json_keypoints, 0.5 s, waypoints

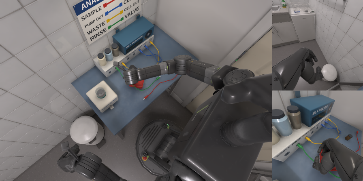R 512 -129 70, 36 17 -92, 11 -98 -14, 5, tips 18 32 105, 18 61 106, 6 43 73, -10 40 65, -22 39 59. L 422 383 199, 53 -28 -80, -25 -95 17, 9, tips 18 -30 107, 17 -65 108, 6 -44 74, -10 -40 66, -21 -39 60. Base. Camera 180 211 958, 22 -30 -93, -79 -61 1
{"right": {"points": [469.0, -149.9, 180.5, 510.9, -117.0, 72.2, 513.6, -141.7, 68.7], "thumb": [17.8, 32.2, 105.1], "index": [18.1, 61.3, 106.3], "middle": [6.3, 43.2, 73.4], "ring": [-9.9, 40.2, 65.4], "little": [-21.5, 39.0, 59.0]}, "left": {"points": [358.2, 416.9, 294.8, 418.0, 369.0, 201.3, 425.3, 397.0, 196.2], "thumb": [17.6, -29.7, 106.6], "index": [17.5, -64.8, 108.0], "middle": [6.3, -43.5, 74.5], "ring": [-9.7, -40.3, 65.8], "little": [-21.4, -39.1, 59.6]}, "base": [0.0, 0.0, 0.000]}

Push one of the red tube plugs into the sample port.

{"right": {"points": [409.1, -163.4, 179.7, 439.4, -120.2, 71.0, 453.0, -145.2, 68.6], "thumb": [17.0, 30.0, 106.0], "index": [17.4, 64.1, 107.3], "middle": [6.2, 43.2, 73.9], "ring": [-9.9, 40.0, 65.8], "little": [-21.3, 38.9, 59.5]}, "left": {"points": [357.9, 416.5, 294.8, 417.9, 368.6, 201.4, 425.2, 396.8, 196.3], "thumb": [17.3, -29.1, 106.4], "index": [17.5, -64.4, 108.0], "middle": [6.2, -43.7, 74.7], "ring": [-9.7, -41.0, 65.8], "little": [-20.8, -39.1, 59.0]}, "base": [0.2, 0.0, 0.000]}
